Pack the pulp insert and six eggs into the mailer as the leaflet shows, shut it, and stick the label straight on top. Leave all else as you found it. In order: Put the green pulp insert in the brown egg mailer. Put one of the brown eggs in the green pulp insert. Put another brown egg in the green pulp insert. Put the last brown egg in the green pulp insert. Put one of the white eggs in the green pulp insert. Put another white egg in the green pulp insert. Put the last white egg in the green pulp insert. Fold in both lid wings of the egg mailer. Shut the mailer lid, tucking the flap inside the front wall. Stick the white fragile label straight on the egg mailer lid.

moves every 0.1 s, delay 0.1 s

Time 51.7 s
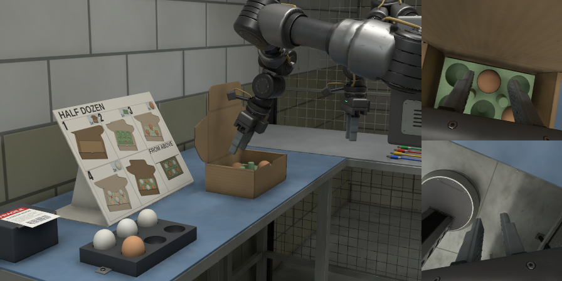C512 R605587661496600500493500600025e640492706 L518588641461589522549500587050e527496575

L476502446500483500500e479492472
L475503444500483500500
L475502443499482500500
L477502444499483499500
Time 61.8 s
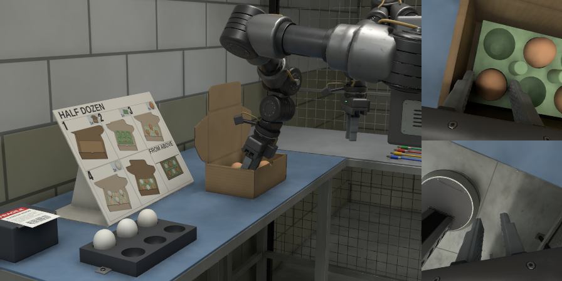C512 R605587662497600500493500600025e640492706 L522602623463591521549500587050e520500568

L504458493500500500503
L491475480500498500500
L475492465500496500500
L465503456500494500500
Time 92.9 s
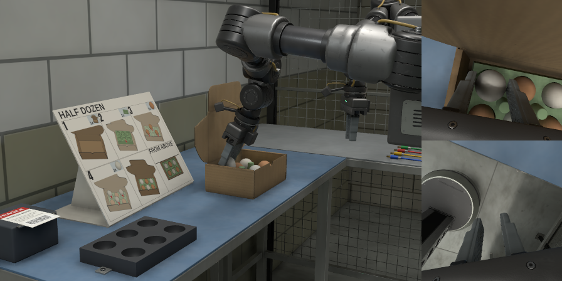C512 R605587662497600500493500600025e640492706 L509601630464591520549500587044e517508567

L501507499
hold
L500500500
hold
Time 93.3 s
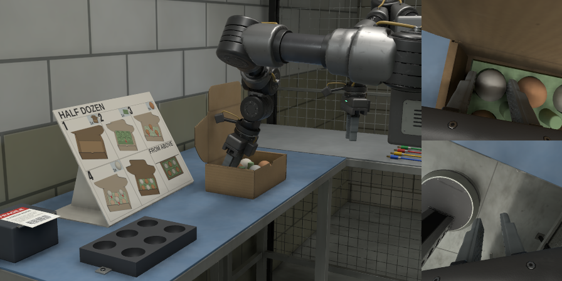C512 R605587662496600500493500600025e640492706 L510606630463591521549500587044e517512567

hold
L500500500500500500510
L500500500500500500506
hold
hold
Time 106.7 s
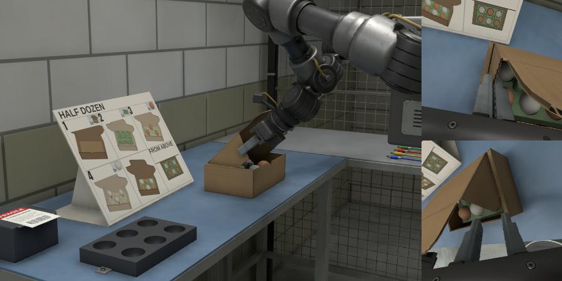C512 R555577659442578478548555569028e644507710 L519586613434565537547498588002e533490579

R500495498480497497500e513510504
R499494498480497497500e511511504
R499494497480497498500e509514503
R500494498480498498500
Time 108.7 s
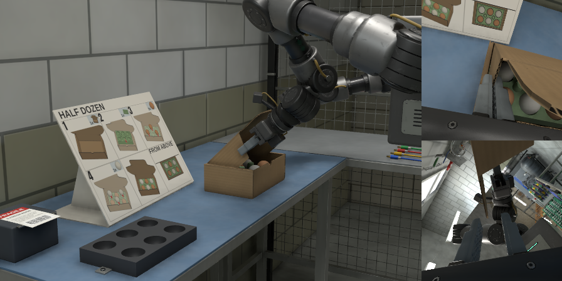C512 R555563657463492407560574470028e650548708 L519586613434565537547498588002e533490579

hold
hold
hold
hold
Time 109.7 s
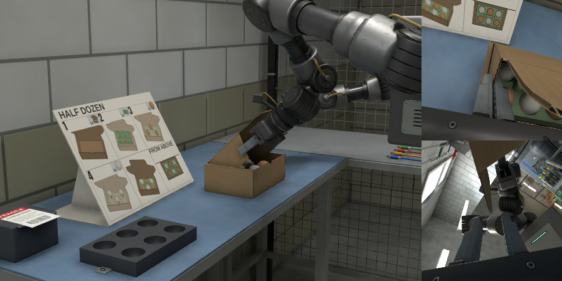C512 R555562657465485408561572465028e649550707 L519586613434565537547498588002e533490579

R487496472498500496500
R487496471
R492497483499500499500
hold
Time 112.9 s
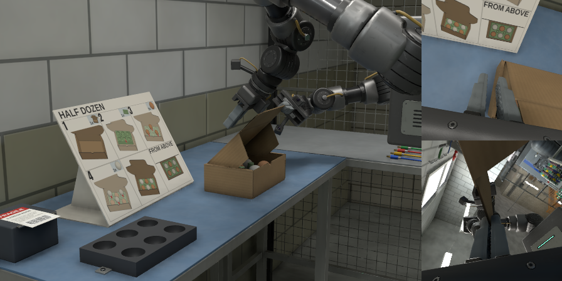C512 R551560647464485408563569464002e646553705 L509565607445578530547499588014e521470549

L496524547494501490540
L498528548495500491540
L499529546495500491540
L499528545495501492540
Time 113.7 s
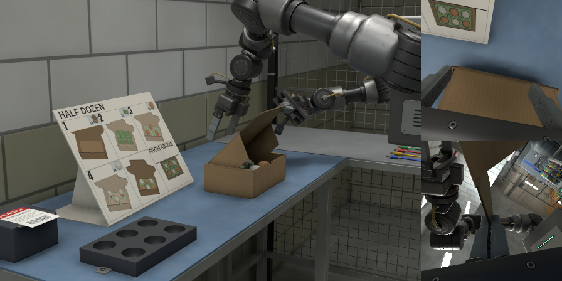C512 R551560647464485408563569464002e646553705 L505584644470594517549500587110e531495579

L502535531497500494500e529550536
L505542519498501497500e521553525
L506534507499500499500
L506517500
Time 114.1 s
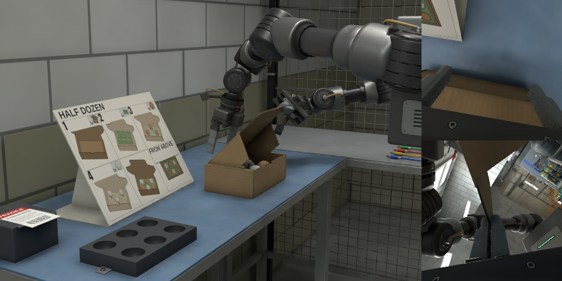C512 R551560647464485408563569464002e646553705 L506598655478597513549500587110e539514590

L504503498
hold
L501500500
hold
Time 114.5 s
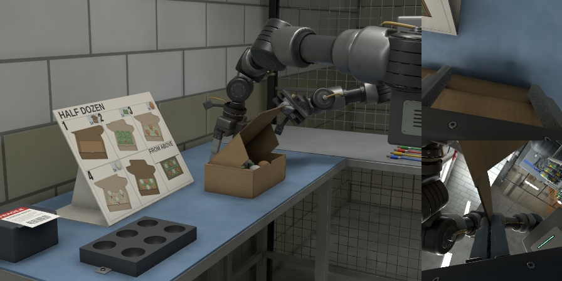C512 R551560647464485408563569464002e646553705 L507600655477597513549500587110e539514589

hold
R502504499504500506500
R505508498507500513500
R506510497510500516500
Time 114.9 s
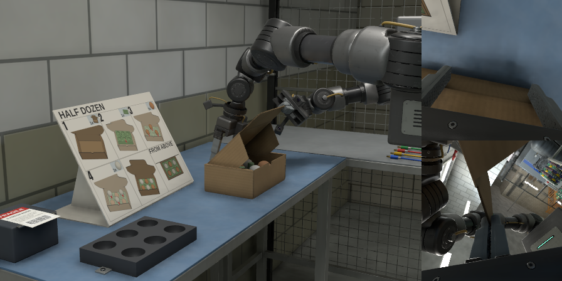C512 R551561647465485408561571465002e646552705 L507600655477597513549500587110e539514589

R506511497510500517500
R505511498510500517500
R505511498510500517500
R504511498511501518500
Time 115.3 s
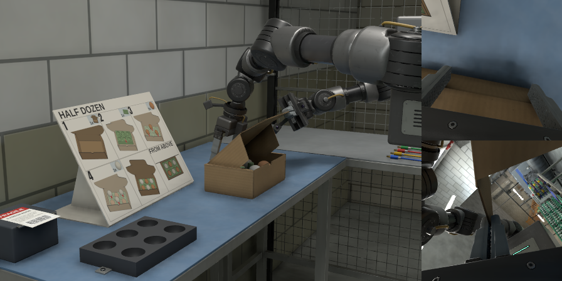C512 R554565646468490406540589477002e645549706 L507600655477597513549500587110e539514589

R503511498511501518500e497488503
R502512499511501518500e496487503
R502512499511501517500
R501512499511501517500
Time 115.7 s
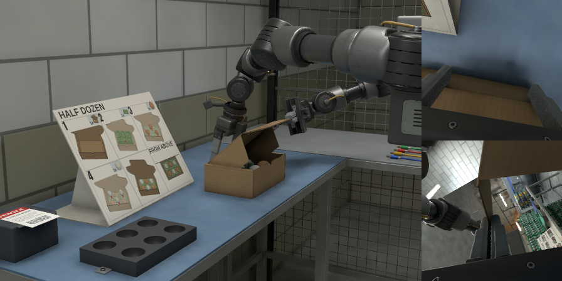C512 R555569645470494405520597488002e644546707 L507600655477597513549500587110e539513589

R500512500510501517500
R500512500510501517500
R499512501510500517500
R498512501511500517500
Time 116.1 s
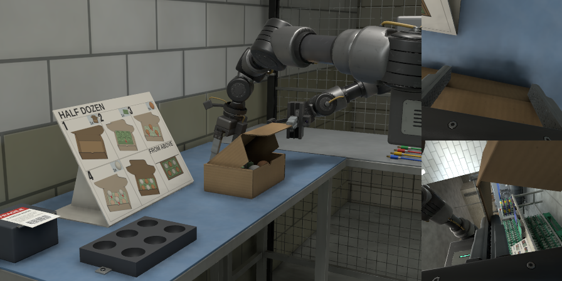C512 R556574644470501405494600503002e642542707 L507600655477597513549500587110e539514589

R498512501511501517500
R498512501510501517500
R497511501510501517500
R496511502510501517500
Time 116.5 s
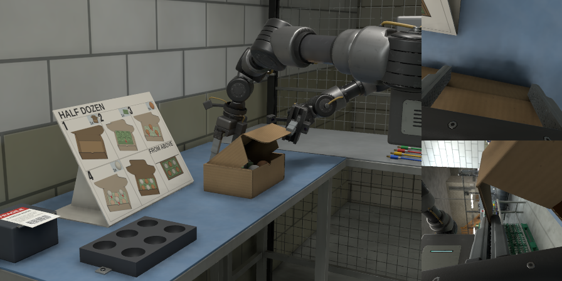C512 R555579645469506405473595515002e641541707 L507600655477597513549500587110e539514589

R495511502510500517500
R495511503510500518500
R494510503510500517500
R494509503510500517500
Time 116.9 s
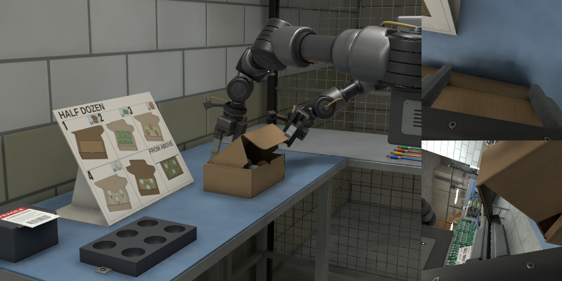C512 R554583646467512406449581528002e638539707 L507600655477597513549500587110e539514589

R494508503510501516526
R496506502506501510500
R498503501503500504500
hold
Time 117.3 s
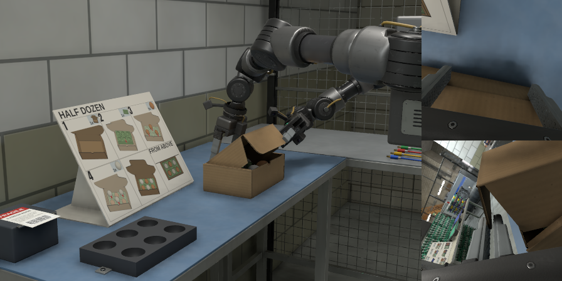C512 R552586647464515408436567536021e637538707 L507600655477597513549500587110e539514589

R500500500500500500500
hold
R500500500499501497500
R500500500492504480500
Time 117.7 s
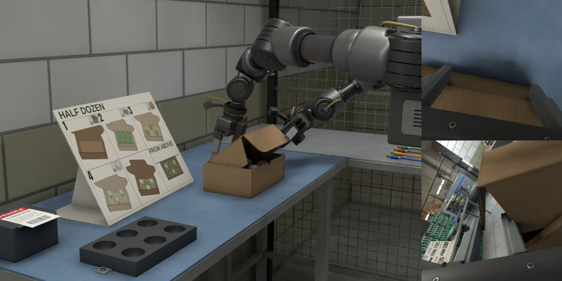C512 R552586647464515408435567536028e637538707 L507600655477597513549500587110e539514589

R499500500484507461500
R499500500480508449500
R499500500479508447500
R499501499479509446500
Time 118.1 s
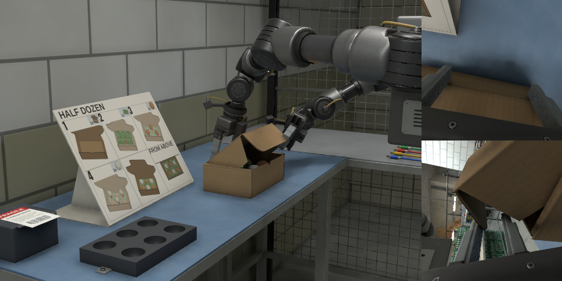C512 R552586647464515408482596522028e639541707 L507600655477597513549500587110e539514589

R499501499479509446500e504508499
R499500500479509447500
R498500500480508450500
R499501500487506466500
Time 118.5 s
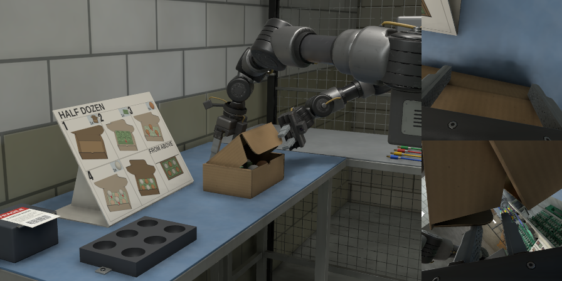C512 R552586647464515408554584492028e641545706 L507600655477597513549500587110e539514589

hold
hold
hold
R498507503505503505500 L499500500503500506500
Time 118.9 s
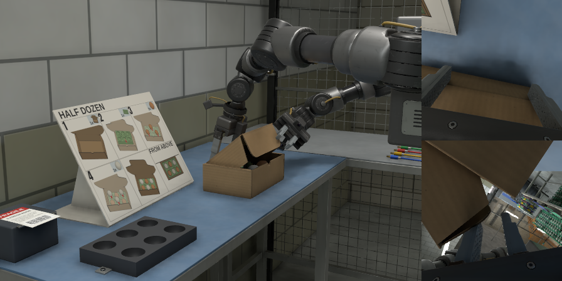C512 R552586647464515408569570484028e641546706 L507600655477596513549500587110e539514589

R497513504509506509500 L498499500507500513500
R498517503508507507500 L498498500509501516500
R500518501504505502500 L499498500509501516500e485501488
R500518501502504501500 L500499500508501514500
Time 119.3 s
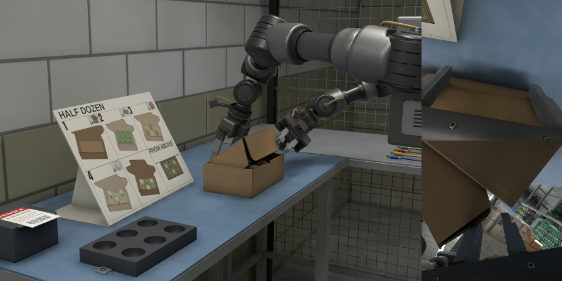C512 R551590647457519412562577486028e644547707 L507599655464591520549500587110e534511586

R500517502503503503500 L501499500507501512500
R499513502503502505500 L500499500506501510500
R500509501503502505500 L500499500505501510500
R501506500502502502500 L500500500504501510500
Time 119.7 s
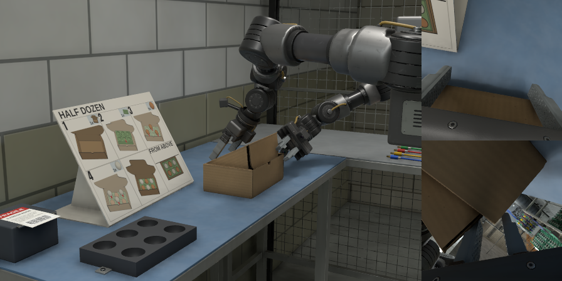C512 R551595647453520414559580487028e645549706 L506598655448580530548499587110e531512583

R502504500 L500500500504501509500
L501501500502501506500
hold
L501502499500500501500
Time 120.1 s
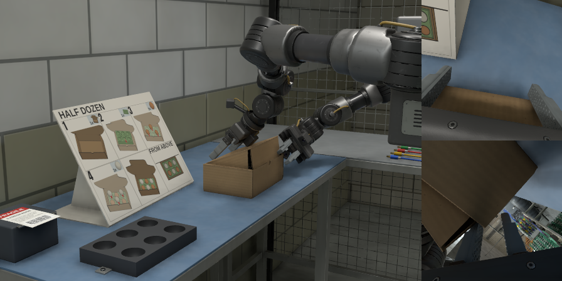C512 R552598647452521415558581487027e646550706 L506598655440572534549499587110e532513584

hold
R499499501500501501500
hold
hold
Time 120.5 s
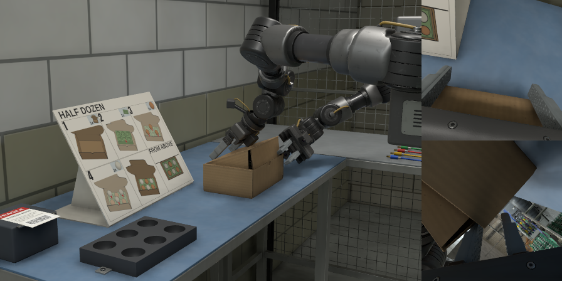C512 R552598647452521415558581487027e646551706 L506598655440572534549500587110e532513584

R508498500 L500501500503500507500e501509501
R518498502 L500500500507500513500e501516502
R527499511 L500500500509500516500e501522502
R528499521 L500499499508500516500e503522503
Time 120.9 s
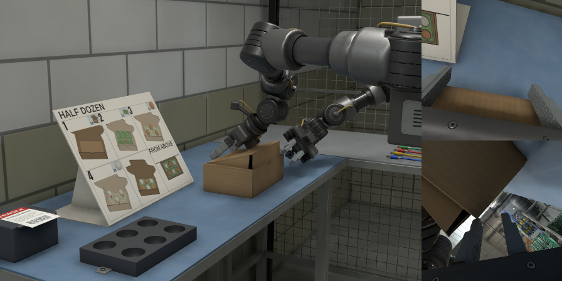C512 R557597647451521415557581487028e650550707 L506597655433563538549499587110e532515584

R523495525 L500499499508500516500
R515491522 L500499500507500514500e504523503
R507493513 L500500500505500511500
L500500499504500509500e502519500
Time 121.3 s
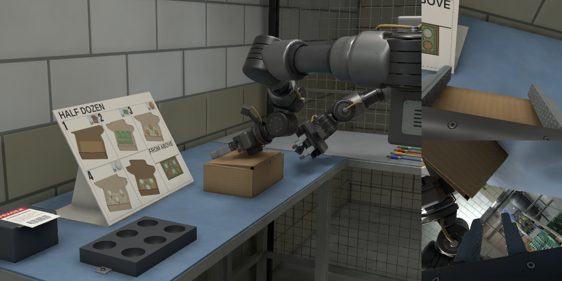C512 R565595657451521415557581487028e659546710 L507596656422544544549500587110e533525585

hold
hold
hold
hold
R496497499504496505485 L497485496
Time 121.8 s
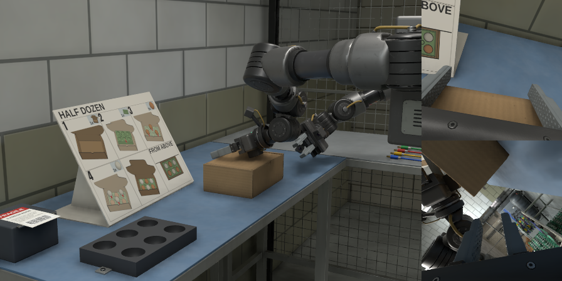C512 R565595657451521415557581487028e659546710 L507596655420540545549500587110e533527585

R492494499509491509500 L494471490501501500460
R488491499512489512500 L485474477505503497460
R488491498512489512500 L477491462509505494460
R488492498511489512500 L472502454511506492500e454472446
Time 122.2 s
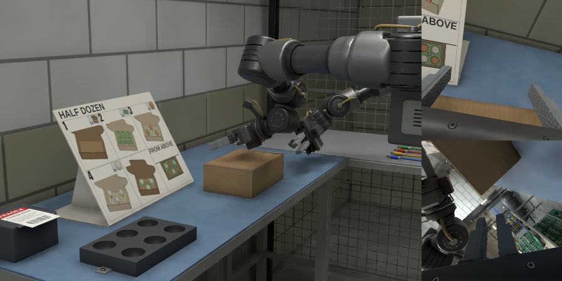C512 R563593657457524413549587500013e653542710 L505588652421540547551498586110e527522580

R489492498511489512500 L473504454511506491460e463463446
R491493499510490511500 L477504459510506491460e476456456
R493494500509492510500 L481503463508505491461e486458467
R493495501508493509500 L482502466507505491500e483475460
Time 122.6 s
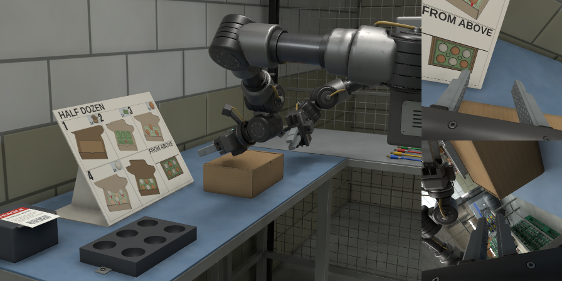C512 R558590656466531411531593521013e643534709 L494590632431540560556477580046e511505557

R493495500508492509500 L481503466507505491500e472503437
R491494499509492509500 L479503463508504492500e468523422
R489493498510491510500 L476502459509504491500e476528420
R489494499510490510500 L475501457510504491500e483529417
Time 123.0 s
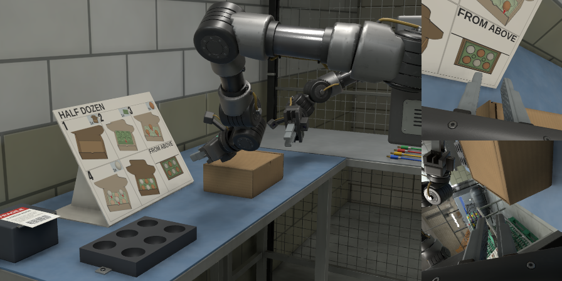C512 R555588657471538412515593535013e637528708 L486591618439542567556463574028e501510530

R490493501511490511500 L474501455510504490500e492530413
R490493502511490512500 L474502453510504489500e500531411
R489493500512489513500 L472502451511503489500e508528418
R488495499512489512500 L472504450510502489500e515527424
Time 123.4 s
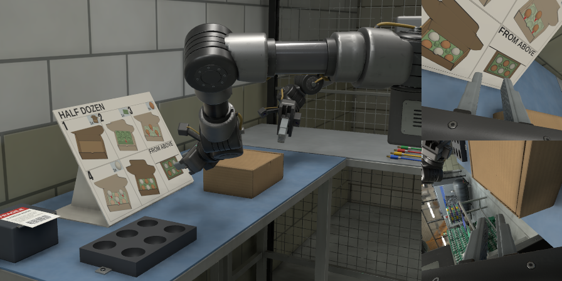C512 R551585657477546414495587549013e629520705 L476591600449541575552445565028e501521496

R487495500512489512500 L472504451510501488500e519523433
R487496501511489512500 L472503451509500488500e521519442
R487497501511489513500 L473503451509499488500e519511455
R487497502511489513500 L473503451509498488500
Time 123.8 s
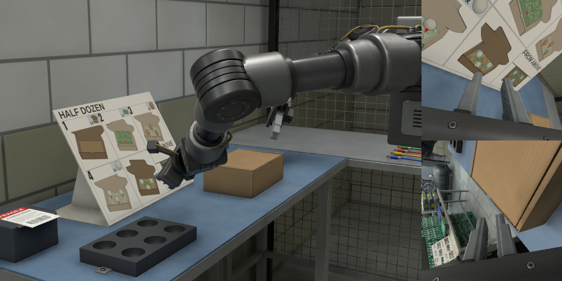C512 R545583657481556419472575559013e621512701 L465593580455538581542429556028e509529473

R486497501512489512500 L472502452510497488500
R486498501512489512500 L471503451510496488500
R485499501512489512500 L471503451509495488500
R485499501511489512500 L471503451509494489500
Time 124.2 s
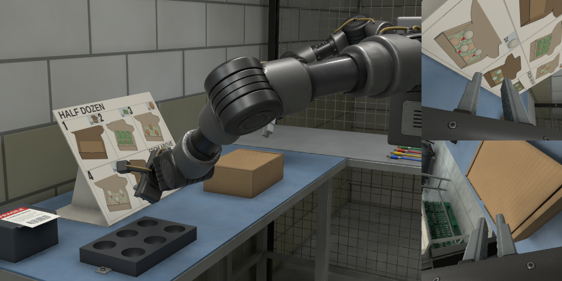C512 R540582657482564425453561564013e616507698 L456594563457534584529418548028e513530465

R485499501511489513500e488492490 L472502451510493489500e508504489
R485500502511490513500e490492491 L471502451510493489500
R485500501512490513500e490493491 L471502451510492489500
R485500502512489512500e489495490 L471503452510492489500
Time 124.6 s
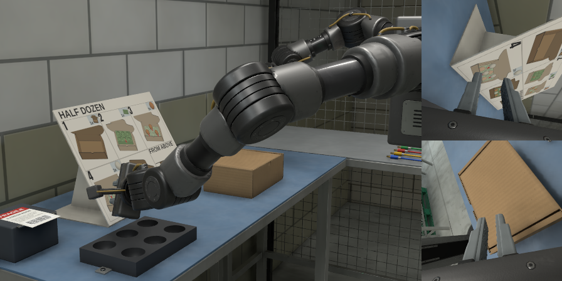C512 R534582657481572433434541563013e611503693 L444595543455530584511408538028e516532460

R484499501512489512500e490496491 L471503451511491490500
R483500501511489512500e490497491 L470503451511490490500
R483500501511489512500e491495491 L470503451511490490500
R484500502512489513500e492496492 L469502451512490491500
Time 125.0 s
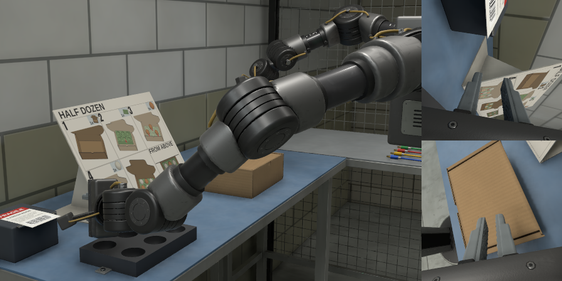C512 R528582658478578442420519556013e607502690 L433596523449524583494403525028e518538460

R487500502510491511500e495498495 L476502459510492493500
R493500500 L488502477506495496500
hold
hold
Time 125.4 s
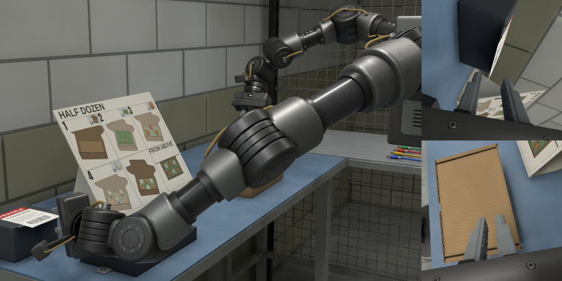C512 R522582658473582449412501547013e605501687 L423597507443519580482402511028e519551465

R501499501
hold
hold
L499500500
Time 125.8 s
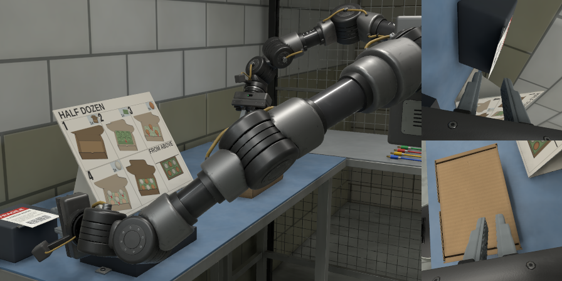C512 R523582658473582449412501548013e605501687 L423596508443519580482402510028e519551465

hold
hold
L500500500
hold
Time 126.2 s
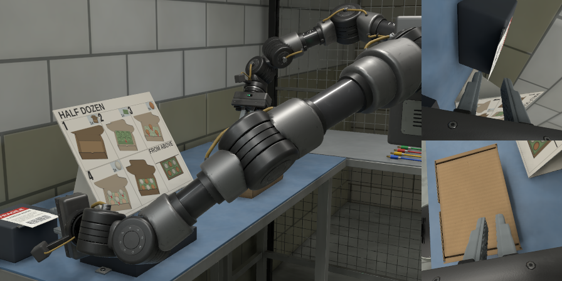C512 R523582658473582449412501548013e605501687 L423596508443519580482402510028e519551465

hold
L489499508
L480498514
R500500501 L480499516
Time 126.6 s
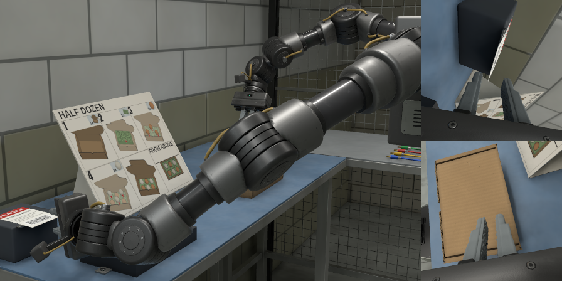C512 R523582658473582449412501548013e605501687 L421596509443519580482402510028e517555471

L487500509500499500500
L494500504
hold
L500499499
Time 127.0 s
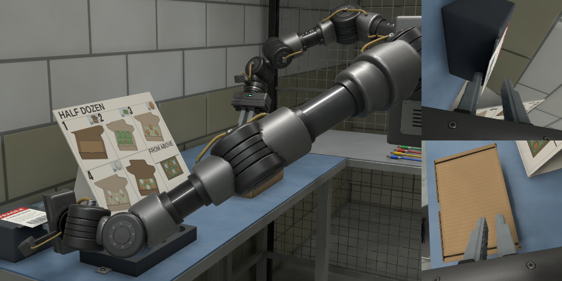C512 R523582659473582449412501548013e605501687 L416596513442519579482402510028e515557477

L500499499500500500472
L500500500
hold
hold
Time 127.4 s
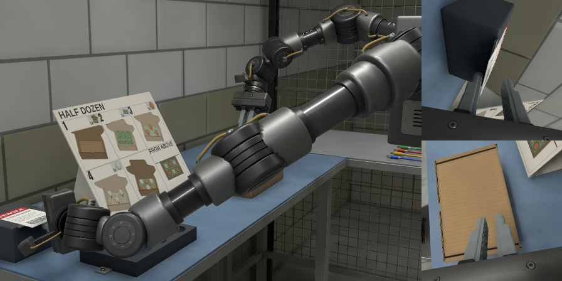C512 R523582659473582449412501548013e605501687 L416596513442519579482402510025e515557477

hold
hold
hold
hold
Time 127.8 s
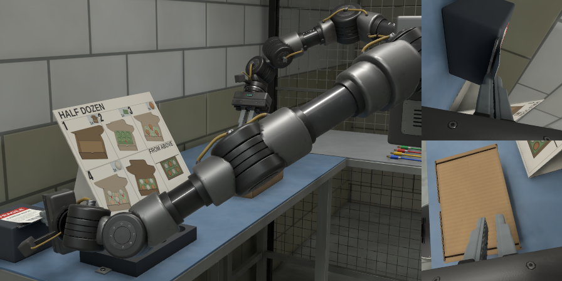C512 R523582658473582449412501548013e605501687 L416596513442519580482402510000e515558477

L501486499501500502500
L503473498502500505500
L506465497503500506500
L509465498504500506500
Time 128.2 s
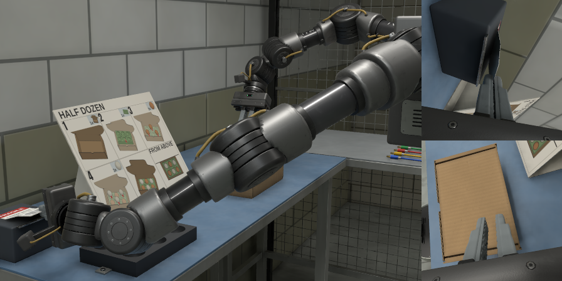C512 R522582659473582449412501548013e605501687 L416592513442516580485402509000e515553473

L519473509503502505500
L530483520502503503500
L540488527501503501500
L545487531500504500500
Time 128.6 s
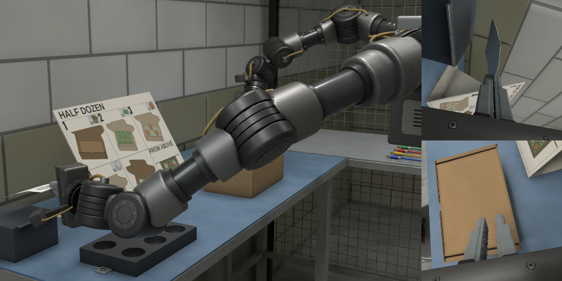C512 R523582659473582449412501548013e605501687 L425580517442509581492400505000e519537457

L548487533500505501500
L548488534500505501500
L546490536501504501500
L544492538501504500500
